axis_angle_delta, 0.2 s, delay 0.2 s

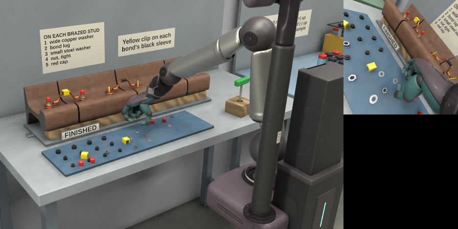R 495 187 836, 0 0 -100, 87 49 0, 16, tips 17 25 106, 17 69 107, 6 43 74, -10 40 66, -22 39 59. Base. Camera -711 1003 1539, 71 -57 -41, -61 -79 4

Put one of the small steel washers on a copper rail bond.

position: 0.0 -0.1 -3.2; rotation: 0.15 0.98 0.09 0.6; gripper: 1.6; thumb: 0.0 0.0 0.0; index: 0.0 0.0 0.0; middle: 0.0 0.0 0.0; ring: 0.0 0.1 -0.1; little: 0.1 0.1 -0.1
base: 0.0 0.0 0.0
